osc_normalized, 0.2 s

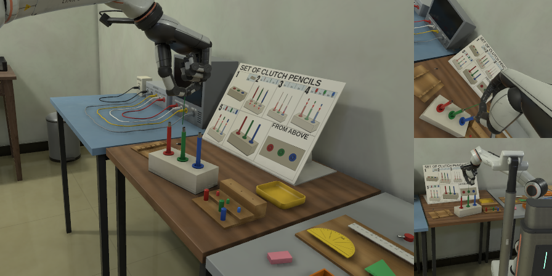R 489 320 219, 19 -14 -97, 90 41 12, 0, tips 25 56 154, 26 75 157, 9 63 95, -14 59 84, -31 58 76. Camera 249 -454 388, 34 89 -32, 94 -34 6

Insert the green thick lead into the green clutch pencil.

[0.007, -0.003, -0.013, 0.000, 0.000, 0.000, 1.00, 0.000, 0.000, 0.000, 0.000, 0.000, 0.000, 0.000, 0.000, 0.000, 0.000, 0.000, 0.000, 0.000, 0.000, 0.000]
